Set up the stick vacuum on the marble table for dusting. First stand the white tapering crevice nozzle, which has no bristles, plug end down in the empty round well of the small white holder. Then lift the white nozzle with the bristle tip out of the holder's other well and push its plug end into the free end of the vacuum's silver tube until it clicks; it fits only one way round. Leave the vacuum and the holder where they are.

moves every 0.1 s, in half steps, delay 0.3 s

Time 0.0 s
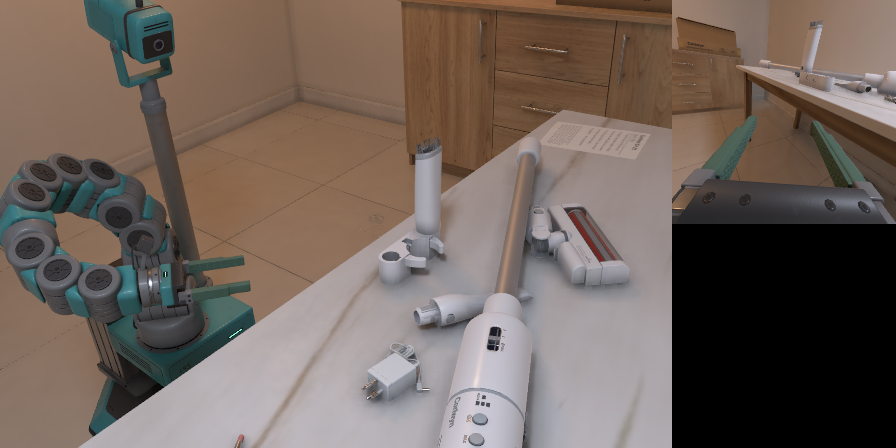C530 R447662489597507523524496403080e342635516

hold
R500494502
R500482502e500484500
R500468502e500468500
R500456500e500458500
R500448500e502452502
R502452500e502454502
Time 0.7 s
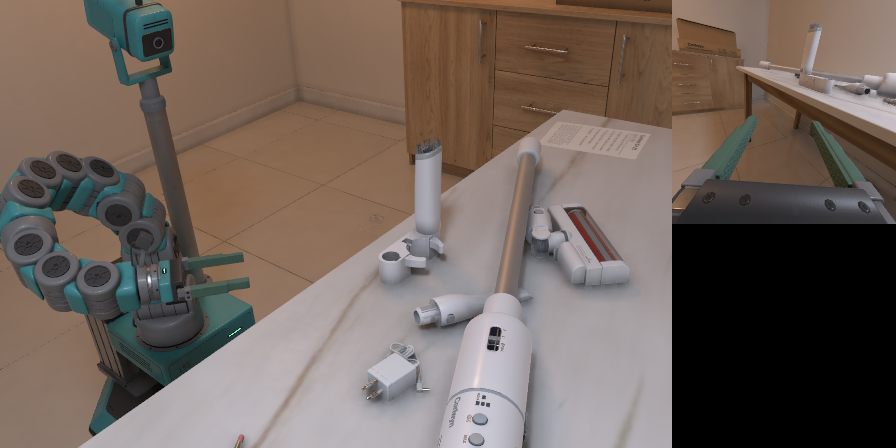C530 R447659489597507523524496403080e342633516

R502456500e500458500
R500458500e498460500
R500458502e500458500
R500458500e500458500
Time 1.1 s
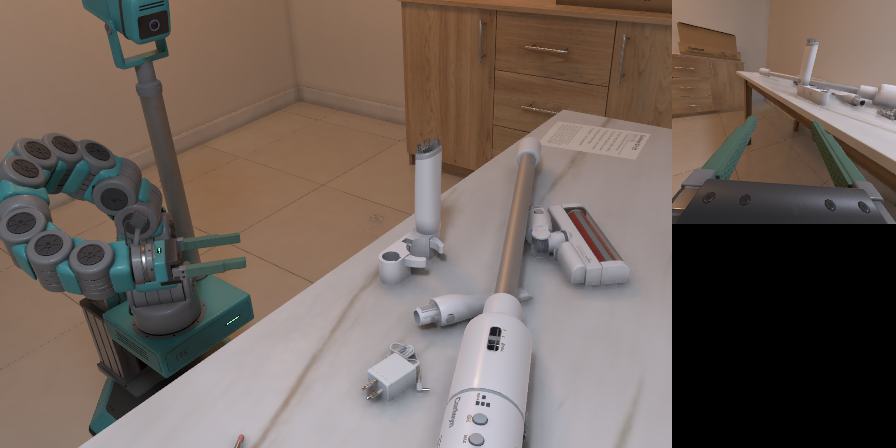C530 R447649489597507523524496403080e343623516

R500458500e500460500
R500462500e498464500
R500474502e498470496
R500488502e498484496
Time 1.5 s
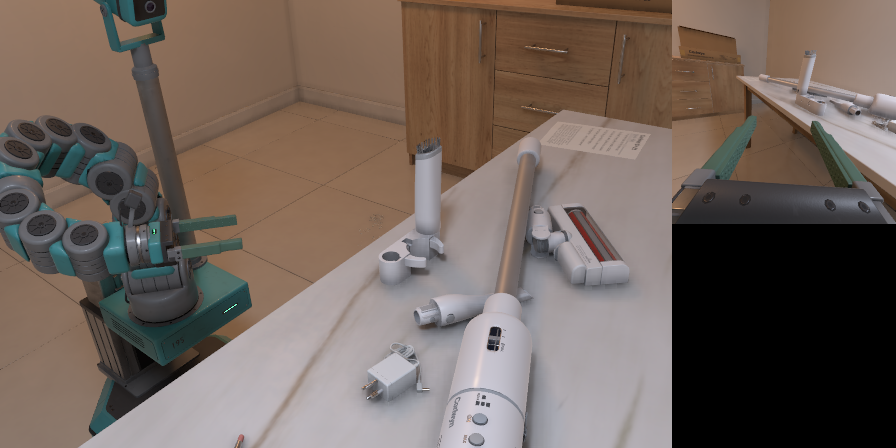C530 R447639489597507523524496403080e343614516

hold
hold
R509494490500502508500
R517488479499506518500
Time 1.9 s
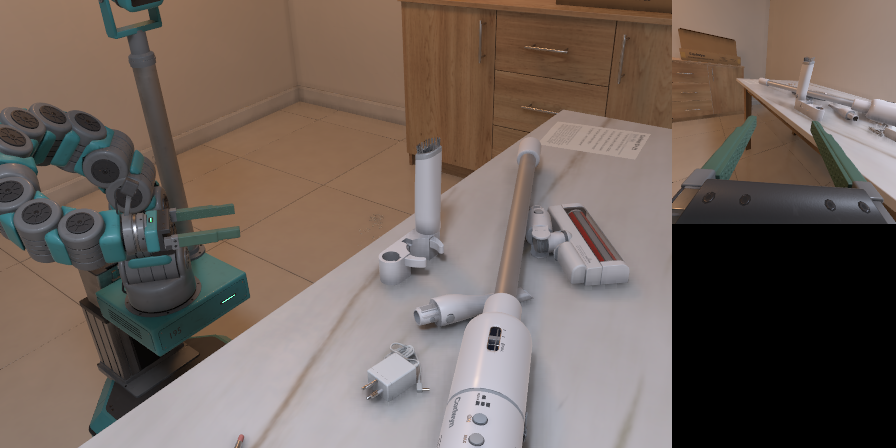C530 R447635489597507523524496403080e342608516

R526482469499510526500
R530478462498512530500
R540476458498512532500
R548474454496514532500
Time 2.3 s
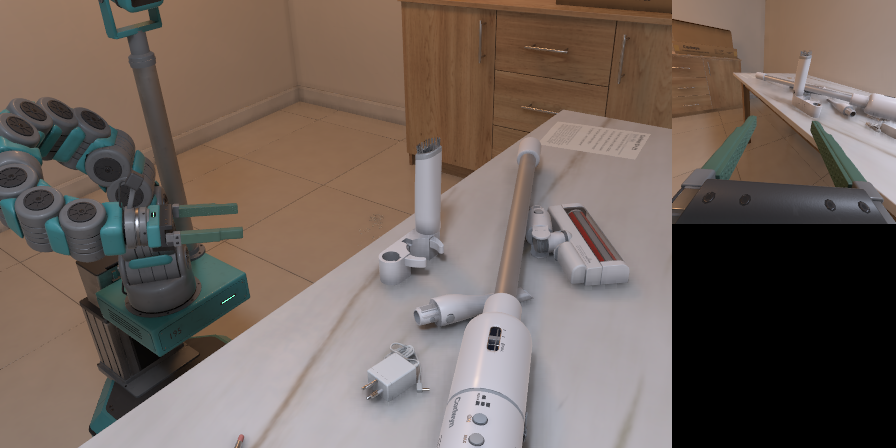C530 R450633486597516521521498402080e346603516

R559474453496514532500
R567476449494514530500
R577482450495514528500
R581486450495512524500
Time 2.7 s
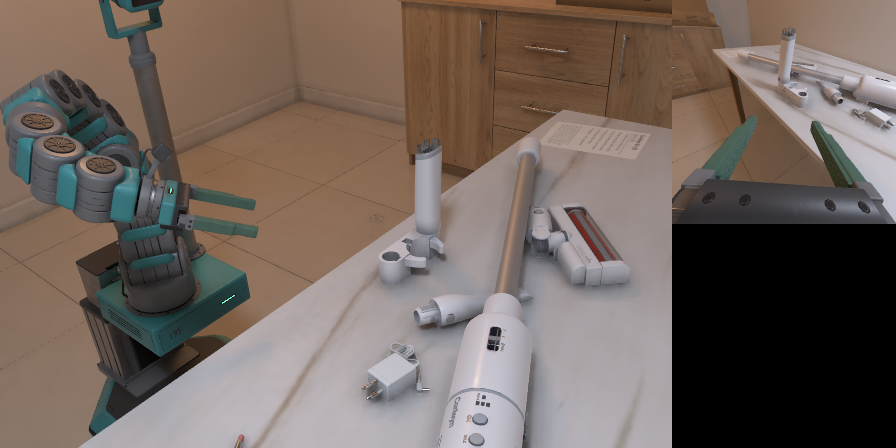C530 R459628476591540512513501401080e364587520

R585496450495508520500
R587502450493504516500
R587510450493500512500
R585516450494496508500
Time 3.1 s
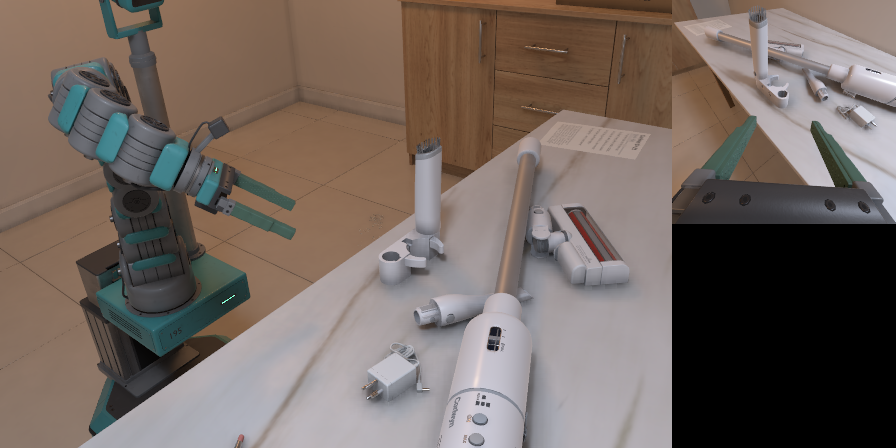C530 R476624465581559503505499400080e388580518

R581524448492492504500
R579530450490488499500
R577536452492484496500
R577544454492482492492
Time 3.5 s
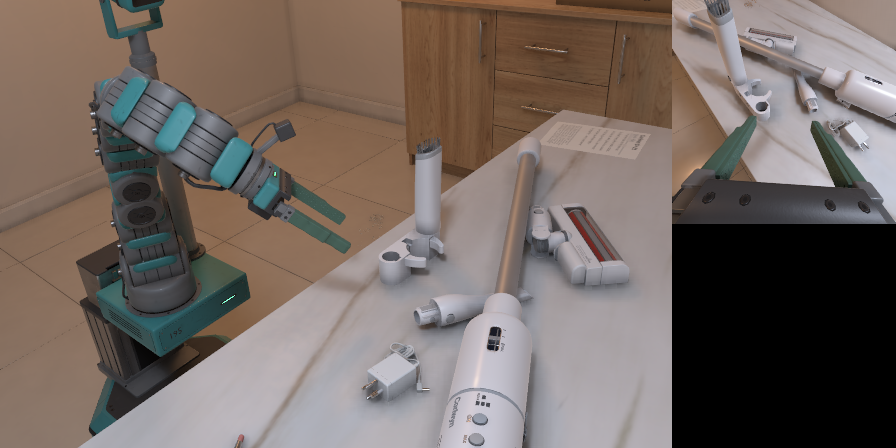C530 R496627455574567502508495400080e408585506

R570550456491478485500
R562550459491476483486
R546542466493480484500
R533532478495484488500
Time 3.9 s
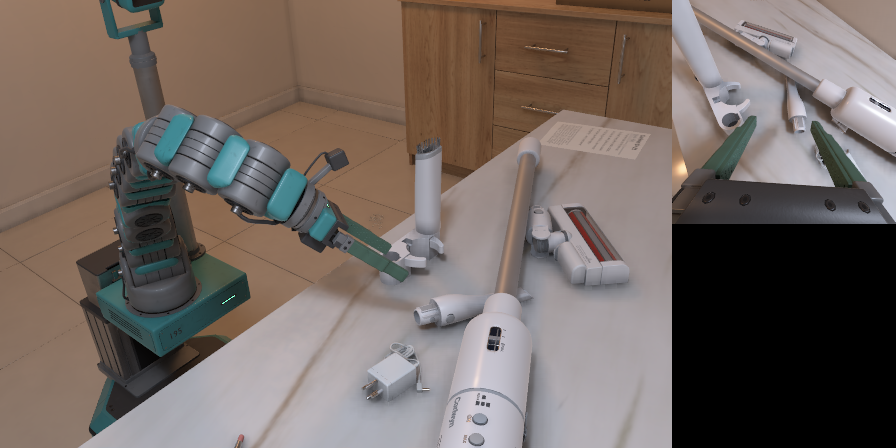C530 R513636446575565508521488403080e421598488

R517516489498492492500
R504504496
hold
R498498500498500500500
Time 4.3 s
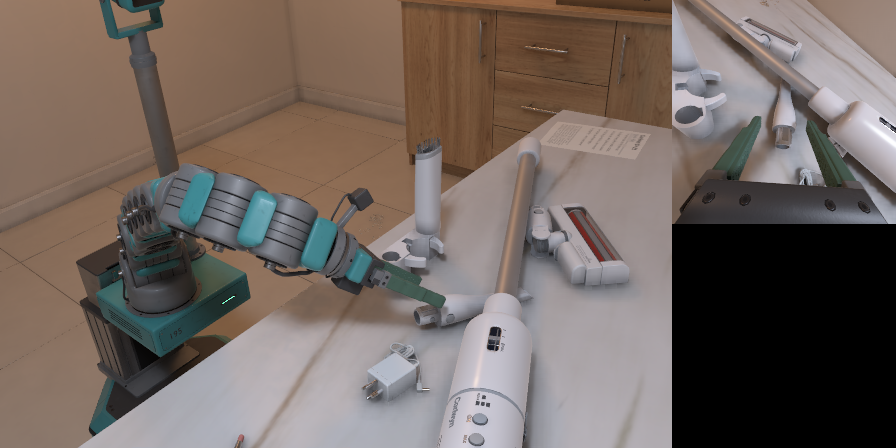C530 R523645440579559517533481408066e428615474

hold
R498498500500500500500
hold
R498502500500500500488
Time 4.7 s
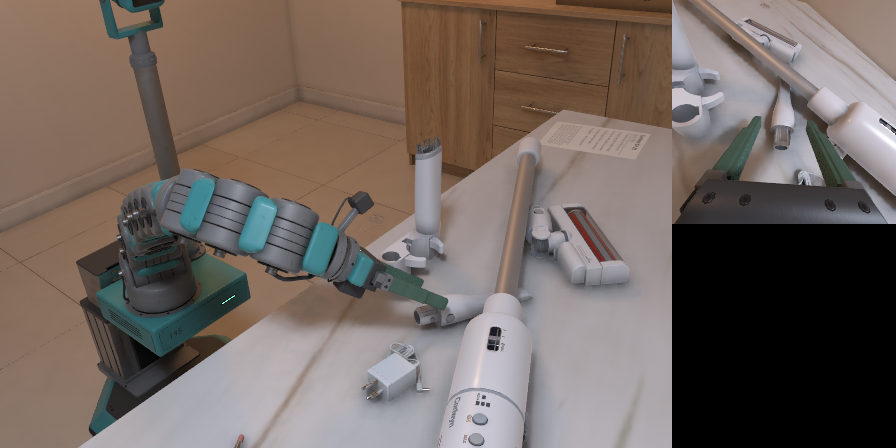C530 R523645439580558517533481408066e428616473

R494518494504502506500
R489534487505504510480
R492542492504502508500
R498536500502500506500e503518490
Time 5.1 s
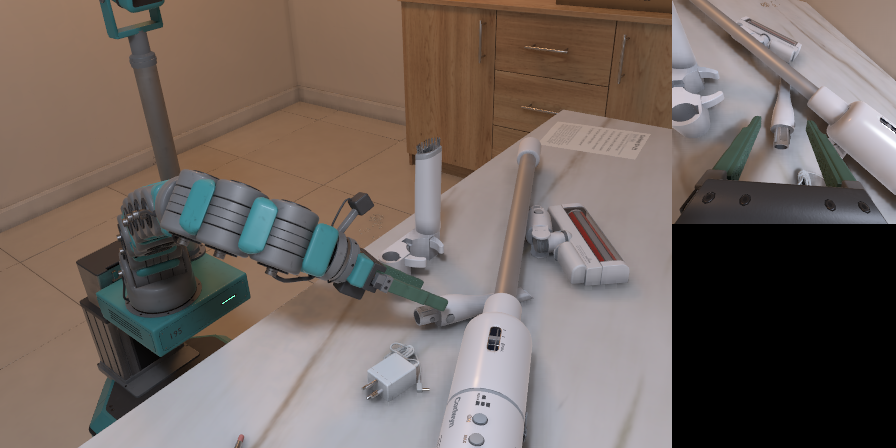C530 R523645439579559517533481408066e428616473

R500520502
R498506500
hold
R498496500500500500460
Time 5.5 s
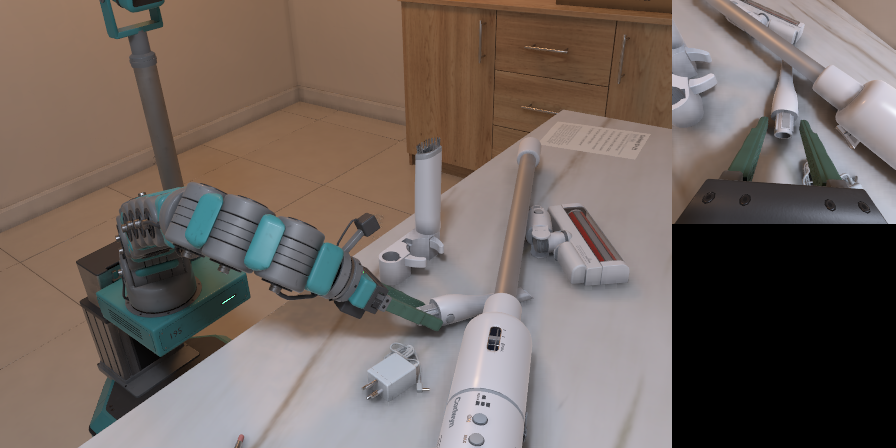C530 R522654437576563517533486407046e429620470

R498496502500500500460
R498498502500500500460
R500498502500500500460
R500498500500500500466
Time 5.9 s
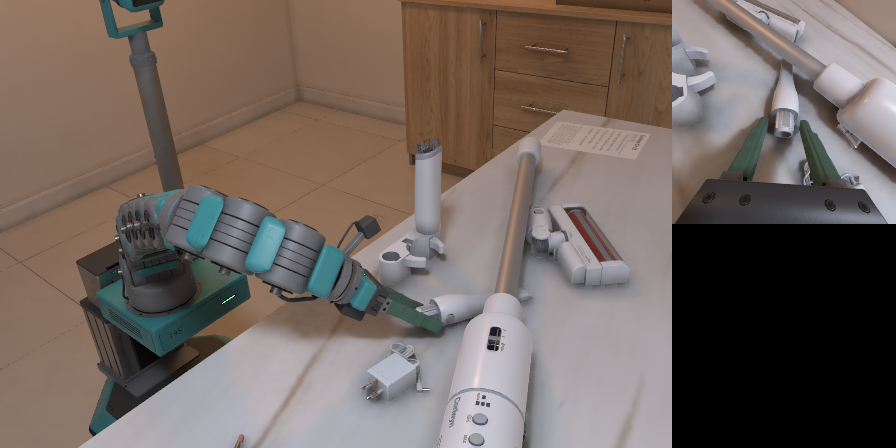C530 R522654437576563517533486407046e429621470

hold
R498498502
hold
hold
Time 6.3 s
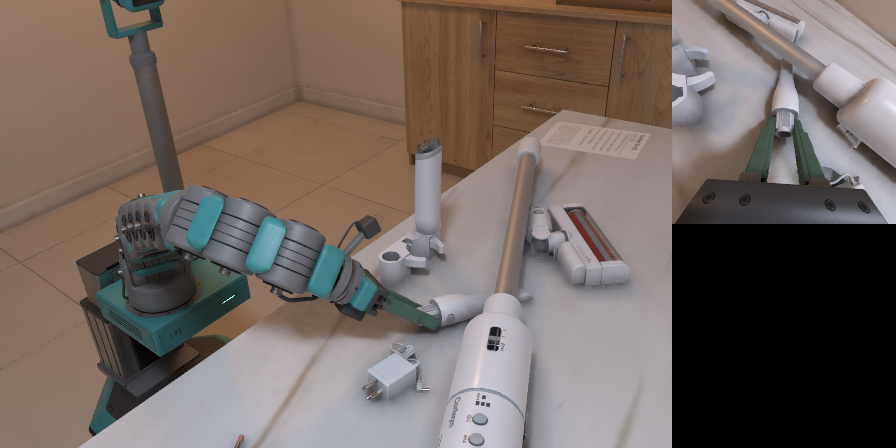C530 R522654437576563517533486407024e429621470

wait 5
R498496502
hold
hold
hold
R474490497
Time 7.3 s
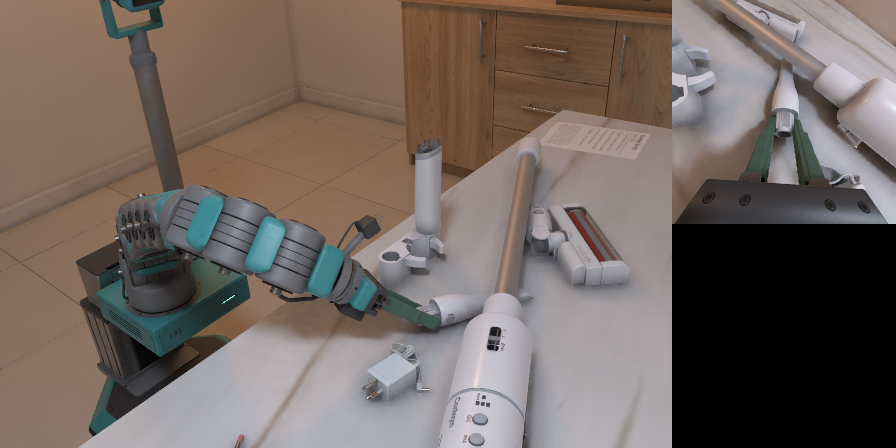C530 R522654437576563518533486407023e429621470

R444484491
R423480486498500500500
R413486485498498500500
R402490489496494500500
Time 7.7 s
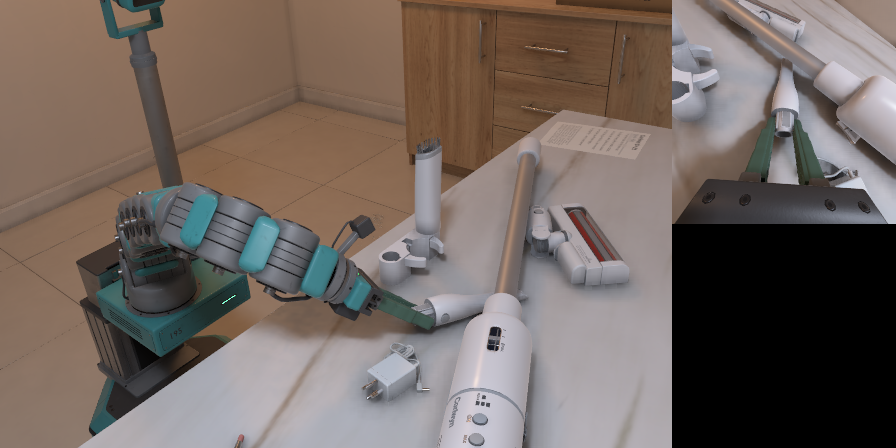C530 R518653437576563517533486407023e427619470

R396498495496492502500
R397496509496490502500
R395492519500488502500
R398494527504486502500
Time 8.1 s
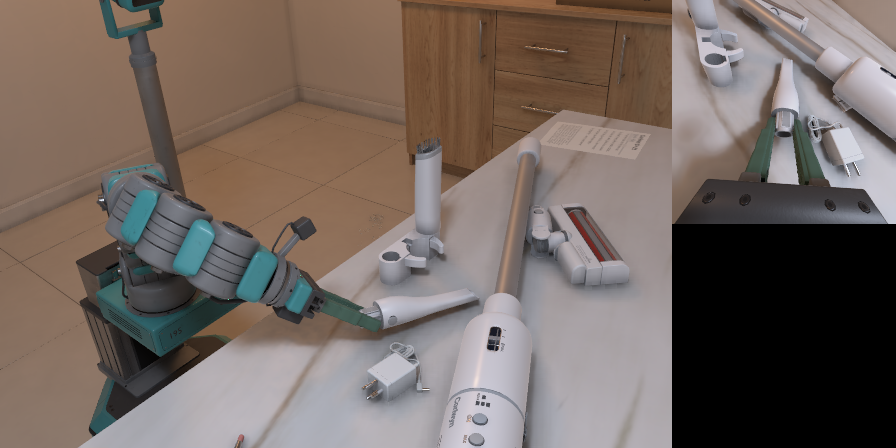C530 R498651434576563518535483408023e414610473

R406502529506486502500
R437514521506490500500
R465524510504494502530
R486520505
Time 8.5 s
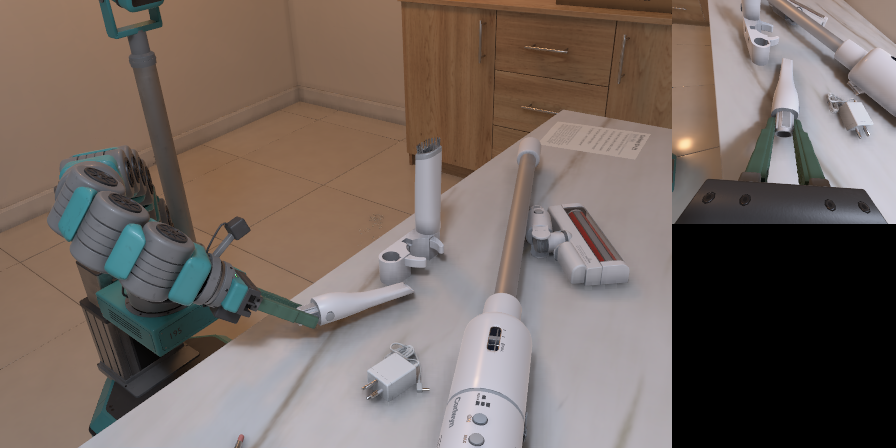C530 R476650439574563524543484411023e399604476

hold
hold
hold
hold
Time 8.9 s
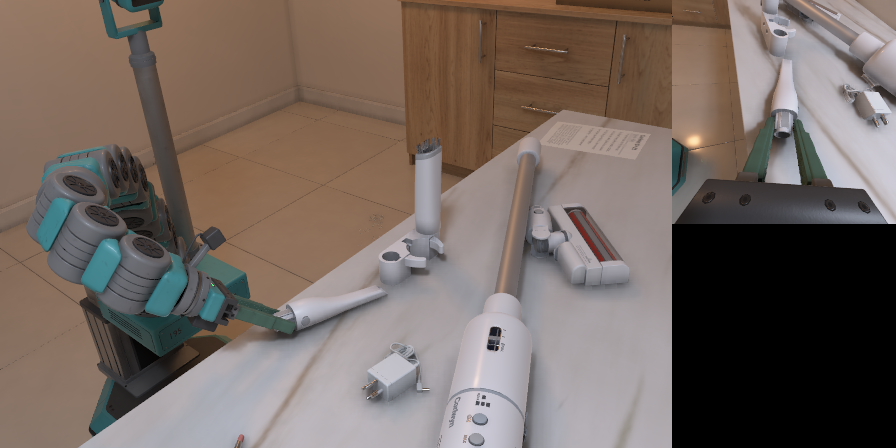C530 R469654441573563528546486412031e394604476

hold
hold
R504498504496502508500
R508498506489504517500
R512498509483504525500
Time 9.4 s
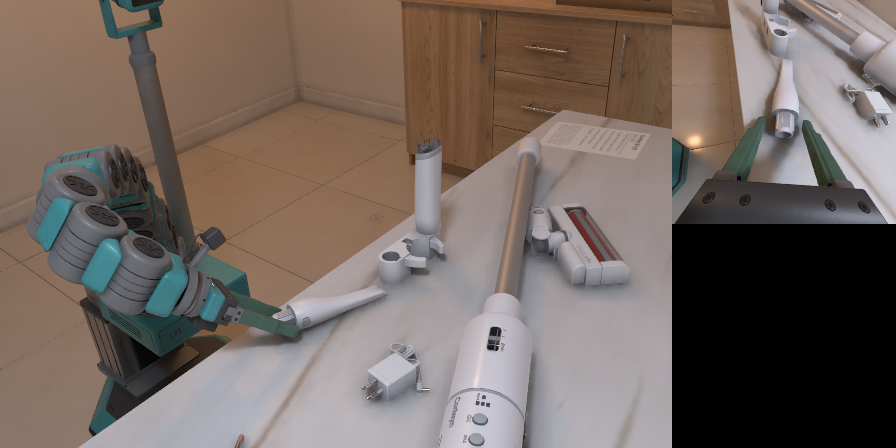C530 R469654441572563528546486412053e394604476

R514498509480506529500
R516498509480506531500
R514498507478506531500
R514500507478506531500
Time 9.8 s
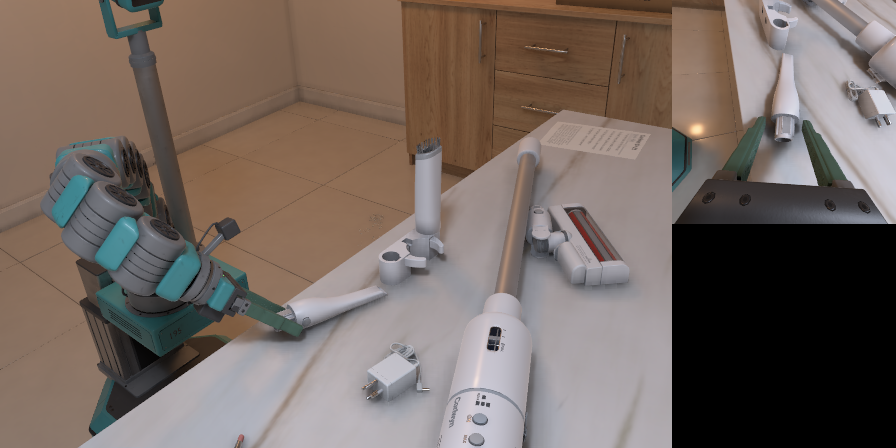C530 R471654441565573522546485412053e399600480

R514500509480506531500
R514502507480508531500
R514502507480508531500
R512504509480506531500
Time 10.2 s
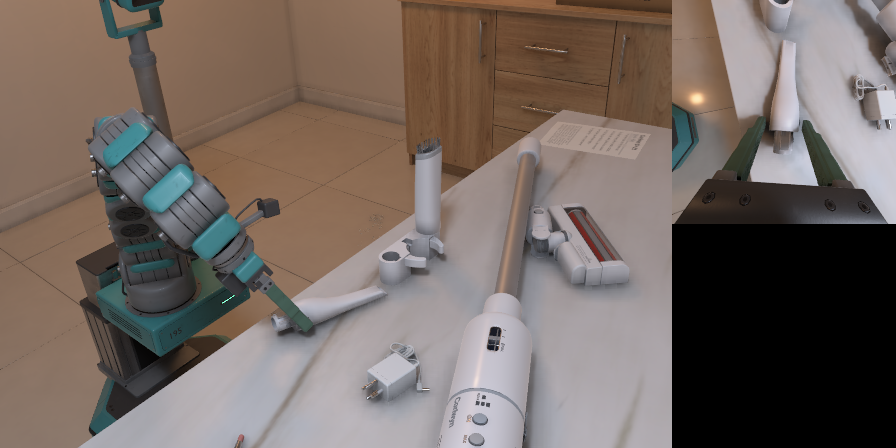C530 R474654443546588507546483413053e411594490

R512504509482506529500e551522517
R510500509485506525500
R506500504489504517500
R502498504493502510500
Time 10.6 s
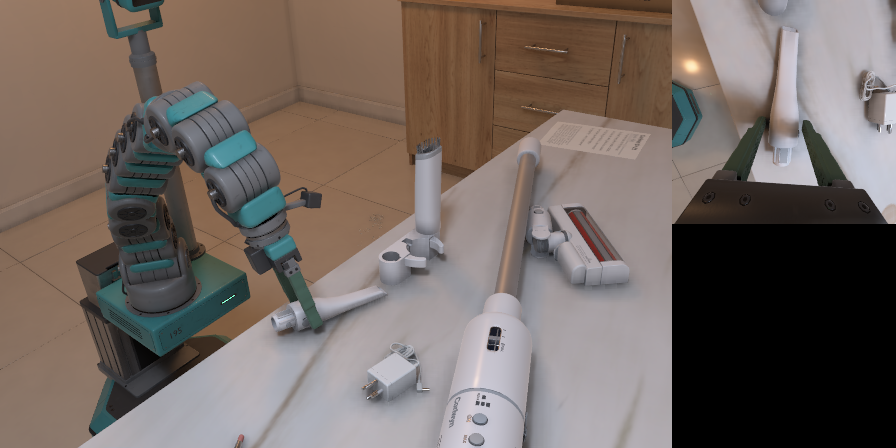C530 R477655444524597492546481413053e424595498

hold
hold
R498498500500500498460
R500498500500500500460
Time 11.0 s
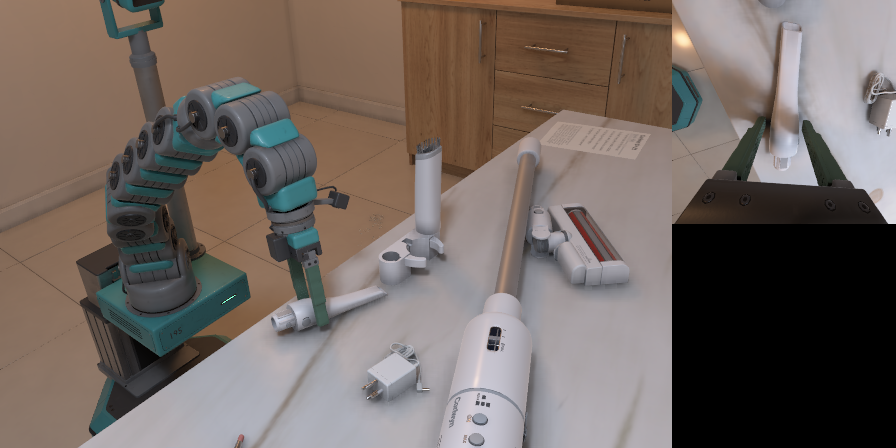C530 R479656446509598483546480413053e431599500

R500498500500500500460
R500498500500500500460
R496498500500500500460
hold
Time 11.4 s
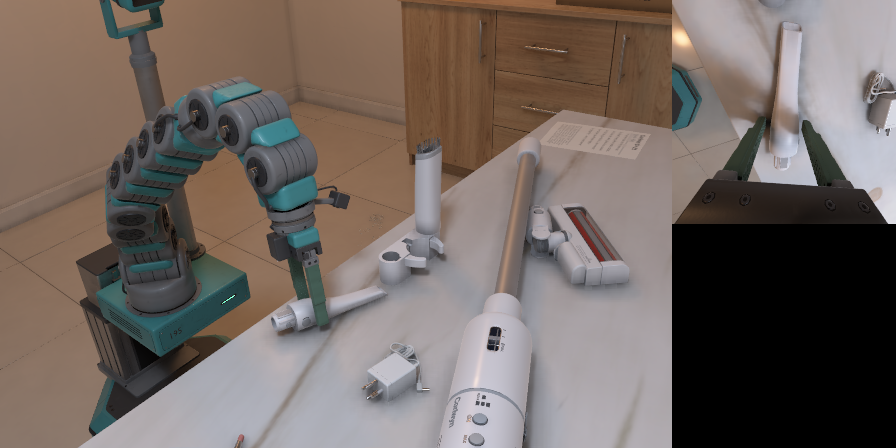C530 R479655446509598482546480413048e431599500

hold
hold
hold
hold
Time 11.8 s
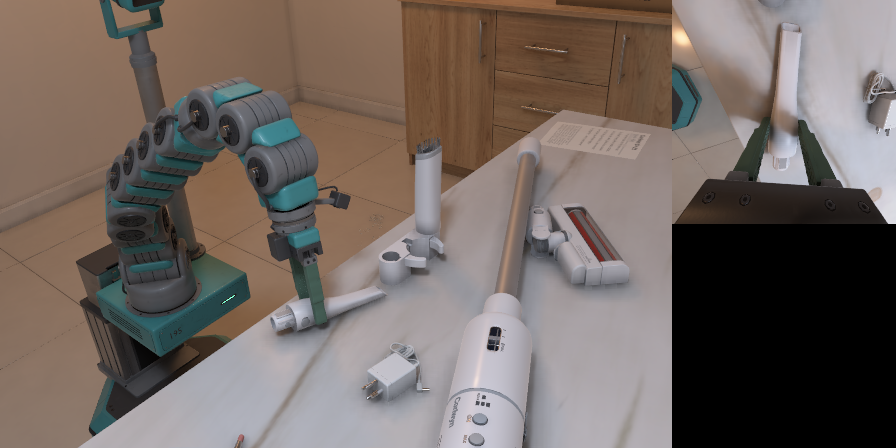C530 R479655445509598482546480413039e431599499

R487486509e499480520
R475474519e494464536
R471468525e488466537
R473474521
R483484513
R494492506
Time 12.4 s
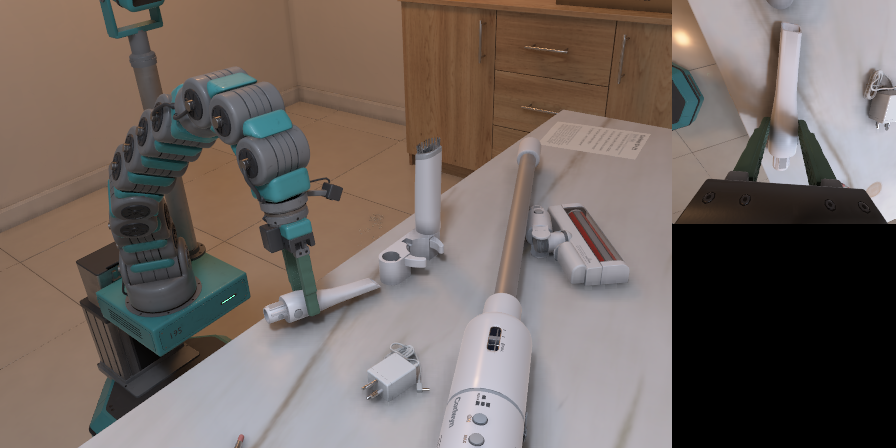C530 R476652448510598482546480413039e430594504

hold
hold
hold
hold
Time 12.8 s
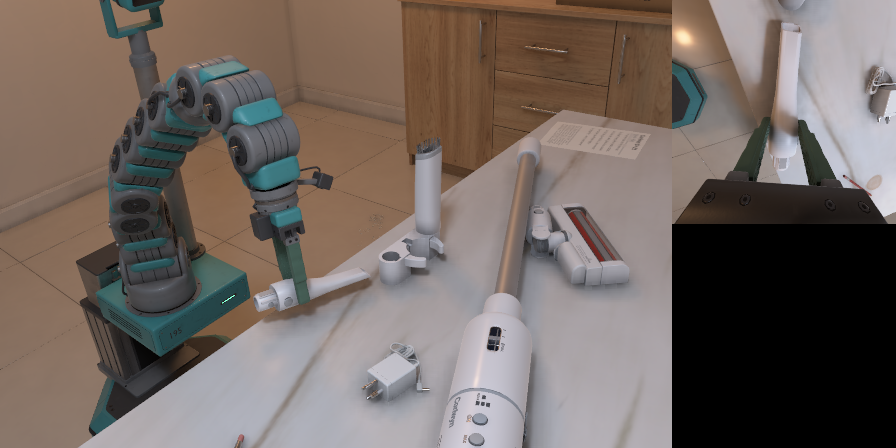C530 R473649450509598482546480413039e428591508

hold
hold
R496498500
hold
R498498500
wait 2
R510494503501500490500
R524488507503500480500
R535484512503502472500
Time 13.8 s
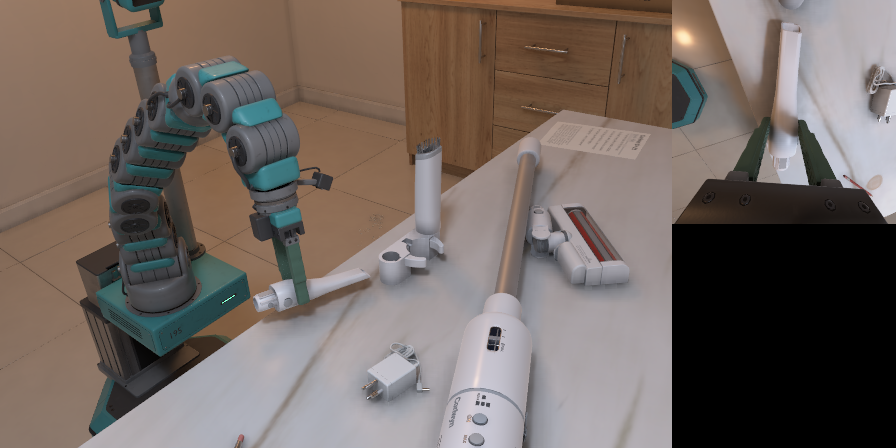C530 R473649450509598482546480413039e428591508

R541482512504504466500
R543482514506504462500
R543478516504504462500
R541480516506504464500
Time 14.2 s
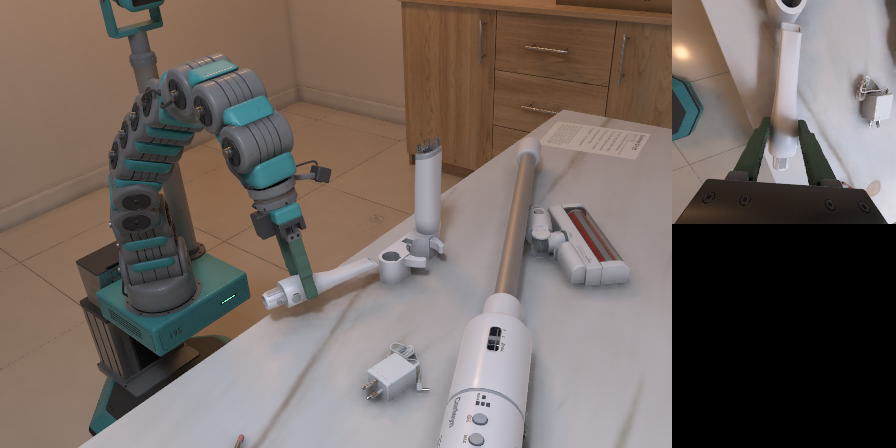C530 R478647451521596484542476413039e426588509

R539480518508504464500
R539480516508504462500
R537480518508506464500
R535478518510506464500
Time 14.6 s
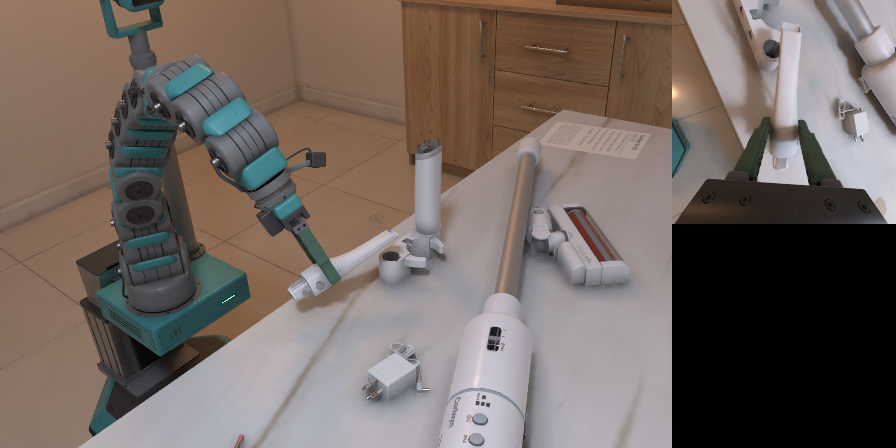C530 R488644455546588487532470410039e420585513

R533478518510504464500
R531478516510504464500
R529478516512504467500
R527478517514504467500
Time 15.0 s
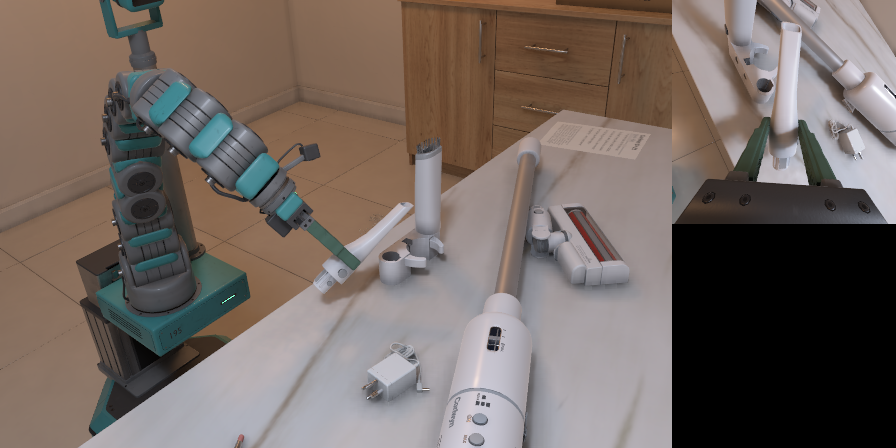C530 R496640458568573491520469407039e413584515

R527474515512504465500
R523472515512504465500
R521472515514502467500
R519470515514504467500
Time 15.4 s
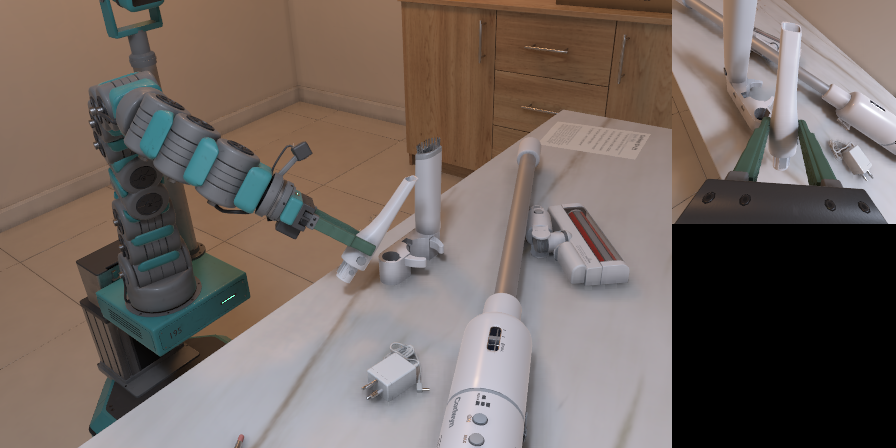C530 R503635462584553494509474404039e406587512

R517472517514504467500
R515470517516504467500
R513466515516502467500
R509470515516502467500
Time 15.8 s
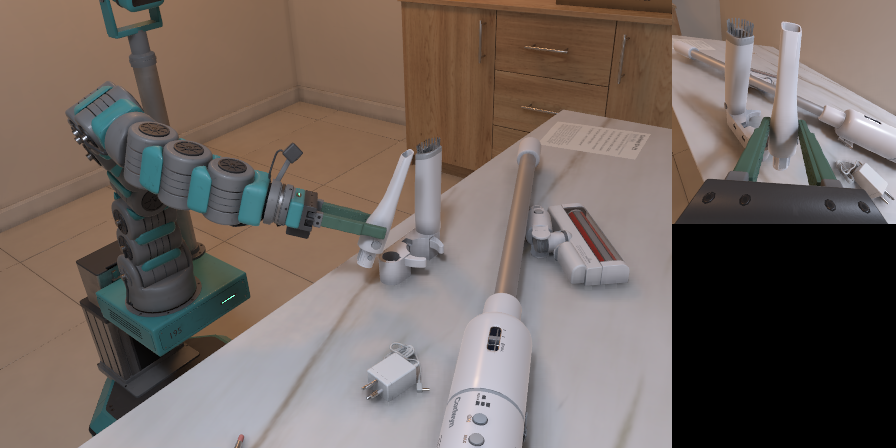C530 R509629465595530496501482402039e397593507

R507482516516502471500
R505510512511502481500
R502532506505502490500e493554482
R500526502e498524492
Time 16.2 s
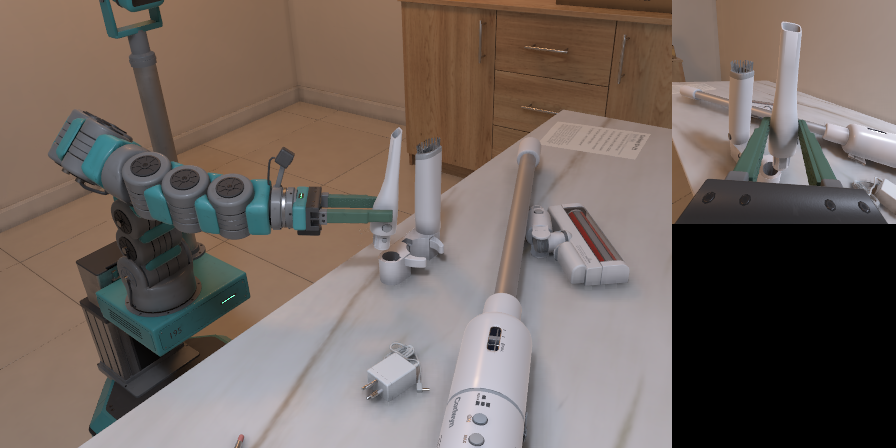C530 R512623468600506496496495400039e390606500

R498508502e502500498
Re504494500
hold
hold
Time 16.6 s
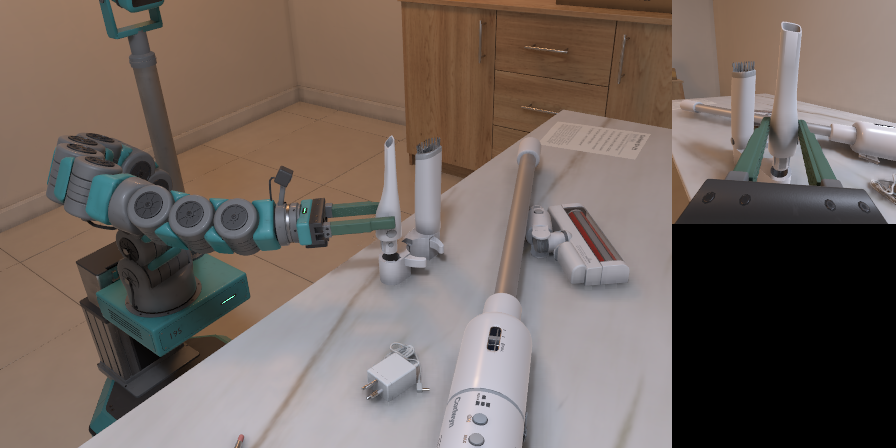C530 R513627470600496494494500400039e387618496

hold
R500508502
R502518502500500498500e504514492
R502520502e506512492
